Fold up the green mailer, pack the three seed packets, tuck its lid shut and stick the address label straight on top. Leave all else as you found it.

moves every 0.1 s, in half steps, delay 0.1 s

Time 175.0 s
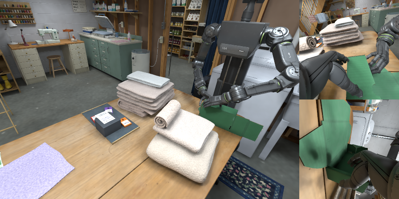C531 R608645478456558432583497444051t513507604i518571605m504571605r489571602l477574592e620602591 L609628453519587545595496468081t512510603i517413605m504410605r490410603l476412585e692570433

R509446525531512470500e537502493 Li495511502
R504448520533514469500e515504485
R503448518533516469500e502504479
R503450514531514472500e490506478
R502464510523512479500e488504482
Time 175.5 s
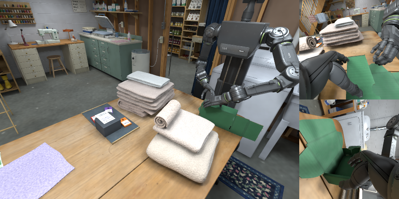C531 R611634485466579448577492437053t513506604i518572605m504572605r489572602l477574591e627603591 L610628453519587545595496468081t512510603i517413605m504410605r490410603l476412585e692570433

Re490504488
hold
R500500502502500498500 Li496511502
hold
R500504500
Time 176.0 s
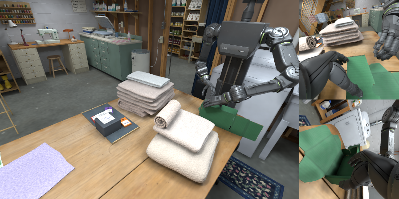C531 R612629486471586458573492432053t513506604i518572605m504572605r489572602l477574591e625603589 L610628453519587545595496468081t512510603i517413605m504410605r490410603l476412585e692570433

hold
hold
hold
hold
hold
hold
Li495511502
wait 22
Li494511501
hold
hold
